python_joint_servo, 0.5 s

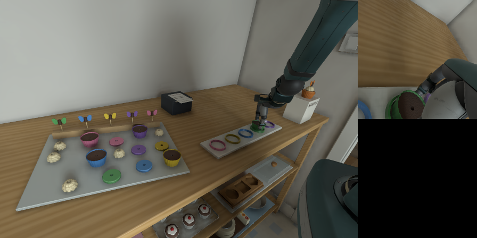R joints 73 36 118 -11 0, 230 -506 862, 0 0 -100, 29 -96 0, 28, tips 16 15 124, 15 72 125, 6 45 64. Torso joints 636. Base. Camera 268 265 1213, 36 -81 -47, -90 -44 7
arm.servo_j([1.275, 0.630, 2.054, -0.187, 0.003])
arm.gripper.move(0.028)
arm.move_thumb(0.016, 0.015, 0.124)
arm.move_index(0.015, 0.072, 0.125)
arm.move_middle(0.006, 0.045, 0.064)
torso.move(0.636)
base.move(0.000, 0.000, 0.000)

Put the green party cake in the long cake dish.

arm.servo_j([1.275, 0.631, 2.055, -0.188, 0.003])
arm.gripper.move(0.036)
arm.move_thumb(0.015, 0.009, 0.125)
arm.move_index(0.016, 0.078, 0.126)
